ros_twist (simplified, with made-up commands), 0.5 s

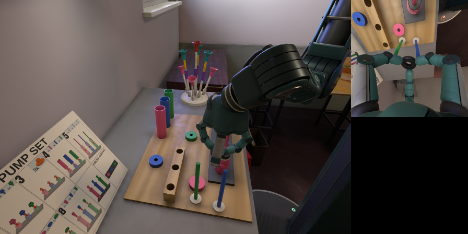R 266 355 212, 4 3 -100, -94 34 -3, 30, tips 0 -25 136, 19 11 136, -19 11 136. Base. Camera 178 685 549, 44 -70 -56, -85 -52 -2

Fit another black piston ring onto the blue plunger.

twist: {linear: {x: -0.043, y: 0.005, z: -0.016}, angular: {x: -0.01, y: -0.01, z: 0.00}}
gripper: {position: 0.015}
thumb: {thumb_x: 0.000, thumb_y: 0.000, thumb_z: 0.000}
index: {index_x: 0.000, index_y: 0.000, index_z: 0.000}
middle: {middle_x: 0.000, middle_y: 0.000, middle_z: 0.000}
cmd_vel: {linear: {x: 0.000, y: 0.000}, angular: {z: 0.000}}
